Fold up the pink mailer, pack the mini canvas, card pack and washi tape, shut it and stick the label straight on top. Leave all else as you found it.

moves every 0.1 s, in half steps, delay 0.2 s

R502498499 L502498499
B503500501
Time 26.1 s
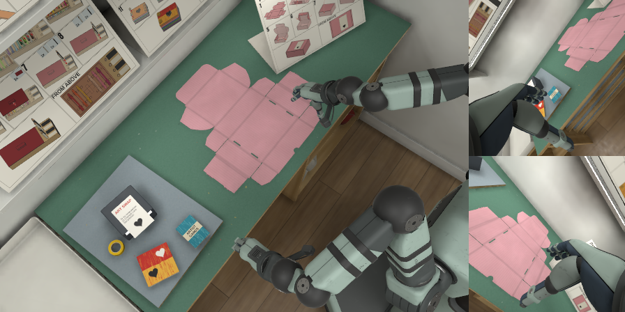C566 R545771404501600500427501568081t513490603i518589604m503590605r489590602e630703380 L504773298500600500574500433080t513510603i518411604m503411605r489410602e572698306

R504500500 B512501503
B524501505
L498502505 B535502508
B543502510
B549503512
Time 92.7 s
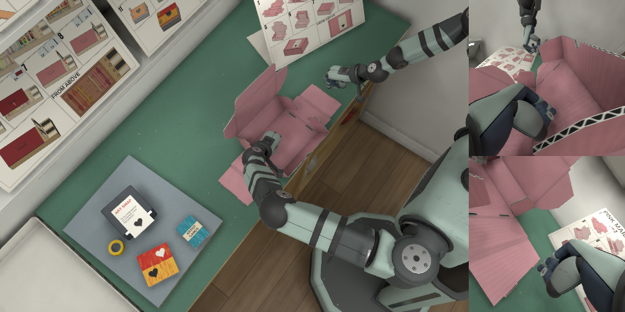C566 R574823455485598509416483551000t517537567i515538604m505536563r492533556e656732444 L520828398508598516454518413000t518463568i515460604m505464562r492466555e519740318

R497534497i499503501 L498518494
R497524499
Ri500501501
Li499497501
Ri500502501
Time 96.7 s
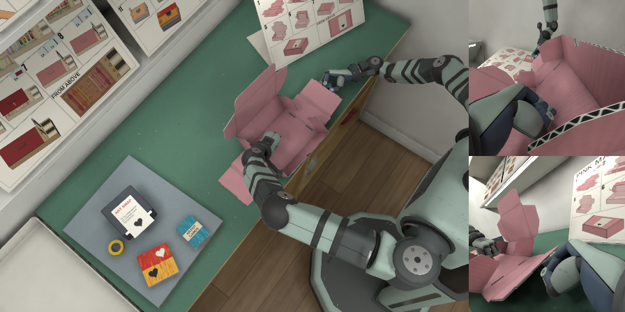C566 R568825449444532423417482553000t517537567i515535602m505536563r492533556e650773434 L520829398508598517454519413000t518463568i515461604m505464562r492466555e519742318

R490506491512502493500
R485516482524506484500 Li497484503
R478520472528508483500i500501501
R473518463522506485500i499502501e499454520
R468498461513502490500 Li497483504
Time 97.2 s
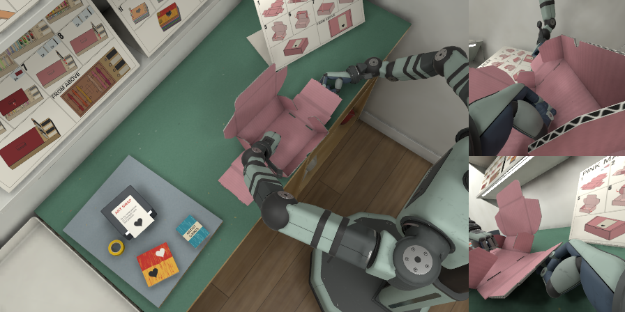C566 R566828446445546430417482553000t517537567i516531600m505536563r492533556e650764439 L520829398508598517454519413000t518463568i515461604m505464562r492466555e519742318

R464474463509500495500
R465458466515504490500i499501500
R469454469526506484500 Li497483504
R472456468531506479500 Li496481504
R475464469532506477500
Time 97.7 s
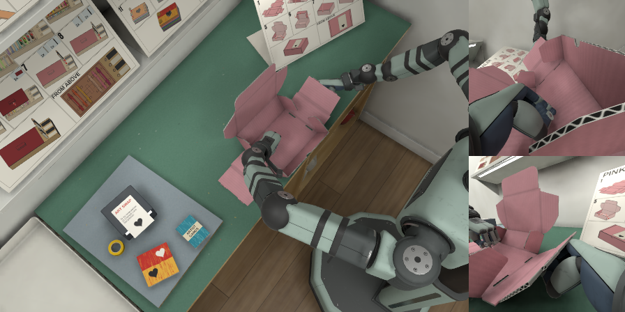C566 R558822437448561440418482554000t517537567i516532601m505536563r492533556e651750443 L520828398508598517454519413000t518463568i515460604m505464562r492466555e519742318

R473472470532506477500 Li497482504
R473478470533506479500
R472484468533506479500i500499500
R473486470531506479500 Li496481504
R479490480520504486500
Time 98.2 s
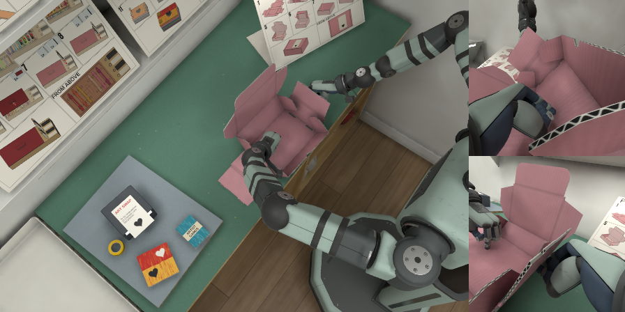C566 R552816430459584464417482553000t517537567i516533601m505536563r492533556e646736444 L520828398508598517454519413000t518463568i515460604m505464562r492466555e519742318

hold
Li497483503
Li497484503
R501502502498500501500 Li497486503
R510512515488498507500
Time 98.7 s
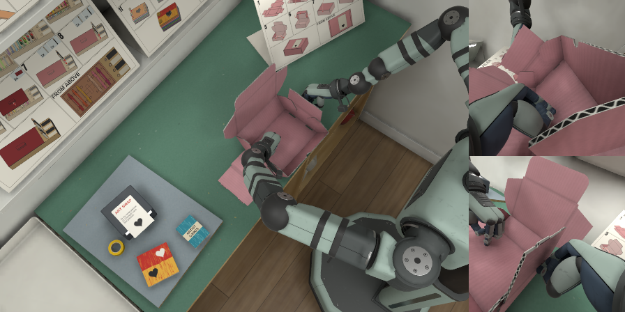C566 R550814428464589473417483553000t517537567i516532601m505536563r492533556e641733443 L520828398508598517454519413000t518463568i514459605m505464562r492466555e519742318

R524522529476496516500i500501500 Li497486503
R532528539471494520500
R533528541469494521500
R533528541469494519500 Li497486503
R536524542474492516500i499503502 Li497486503
